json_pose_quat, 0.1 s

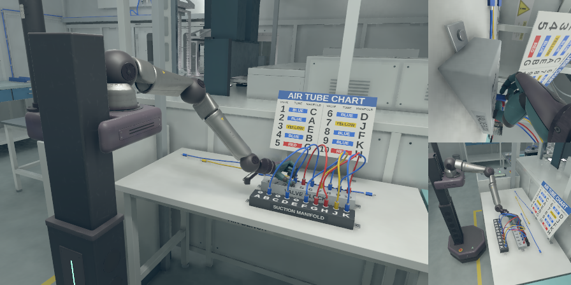R 565 -462 46, 10 -85 -52, 99 1 17, 8, tips 16 31 106, 18 64 108, 6 44 71, -9 39 62, -21 40 56. Base. Camera -620 -611 554, 87 39 -29, 41 -91 2
{"arm": {"position": [0.565, -0.462, 0.046], "rotation": [0.396, 0.642, 0.590, -0.288], "gripper": 0.008, "thumb": [0.016, 0.031, 0.106], "index": [0.018, 0.064, 0.108], "middle": [0.006, 0.044, 0.071], "ring": [-0.009, 0.039, 0.062], "little": [-0.021, 0.040, 0.056]}, "base": [0.000, 0.000, 0.000]}

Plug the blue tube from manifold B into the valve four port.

{"arm": {"position": [0.565, -0.460, 0.047], "rotation": [0.396, 0.642, 0.590, -0.289], "gripper": 0.017, "thumb": [0.018, 0.024, 0.108], "index": [0.017, 0.070, 0.107], "middle": [0.006, 0.043, 0.075], "ring": [-0.010, 0.040, 0.067], "little": [-0.022, 0.040, 0.058]}}
